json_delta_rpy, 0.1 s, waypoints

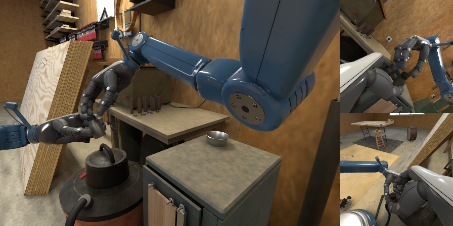R 602 93 195, -55 17 -82, 51 84 -17, 56, tips 21 28 176, 34 105 178, 9 105 178, -14 57 95, -30 57 83. L 591 94 130, -35 -94 -1, -94 35 -7, 31, tips 21 -40 177, 34 -94 177, 9 -92 178, -15 -61 80, -31 -59 72. Camera 53 -195 345, 96 5 -26, 6 -100 3

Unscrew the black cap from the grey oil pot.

{"right": {"position": {"x": -5.9, "y": -2.3, "z": 16.0}, "rotation": {"roll": -4.2, "pitch": -17.2, "yaw": -20.0}, "thumb": {"thumb_x": 0.2, "thumb_y": -0.4, "thumb_z": 0.0}, "index": {"index_x": 0.0, "index_y": 0.3, "index_z": 0.0}, "middle": {"middle_x": 0.0, "middle_y": 0.1, "middle_z": 0.0}, "ring": {"ring_x": 0.0, "ring_y": 0.0, "ring_z": -1.2}, "little": {"little_x": 0.7, "little_y": -0.8, "little_z": 1.5}}, "left": {"position": {"x": -2.3, "y": 4.0, "z": 0.0}, "rotation": {"roll": 4.8, "pitch": 1.1, "yaw": 11.0}, "grip": 0.13, "thumb": {"thumb_x": 5.7, "thumb_y": -31.5, "thumb_z": -10.3}, "index": {"index_x": -2.7, "index_y": 18.4, "index_z": -4.8}, "middle": {"middle_x": -0.4, "middle_y": 9.9, "middle_z": -3.5}, "ring": {"ring_x": -0.3, "ring_y": -0.5, "ring_z": -0.4}, "little": {"little_x": 0.6, "little_y": 0.1, "little_z": 0.0}}}
